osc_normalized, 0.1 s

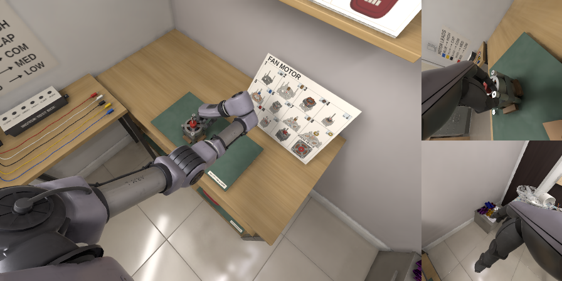R 403 -362 247, 31 13 -94, 38 -92 0, 96, tips 15 -12 123, 26 105 124, 5 106 125, -16 106 122, -40 102 103. L 515 374 104, -37 5 -93, 20 -97 -13, 3, tips 15 -33 124, 22 -60 125, 5 -43 73, -11 -40 66, -27 -38 59. Base. Head 43 63. Camera 206 43 834, 33 31 -89, 68 -73 0

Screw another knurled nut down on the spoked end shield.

[0.000, 0.000, 0.000, 0.000, 0.000, 0.000, -1.00, 0.000, 0.000, 0.000, 0.000, 0.000, 0.000, 0.000, 0.000, 0.000, 0.000, 0.000, 0.000, 0.000, 0.000, 0.000, 0.000, 0.000, 0.000, 0.000, -0.001, -0.297, 1.00, 0.003, -0.015, -0.007, 0.000, 0.016, -0.007, 0.000, 0.000, 0.000, 0.000, 0.000, 0.000, 0.000, 0.000, -0.006, 0.000, 0.000, 0.000, 0.000, 0.000]
